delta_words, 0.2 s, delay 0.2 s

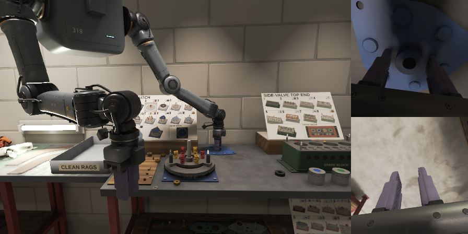R -123 258 434, -1 100 1, 42 0 91, 31. L 259 406 1153, 1 100 0, 39 0 92, 59. Base. Camera 419, 0 18 98, 100 2 0

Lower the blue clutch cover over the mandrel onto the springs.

L down 1 close 40 B500500500
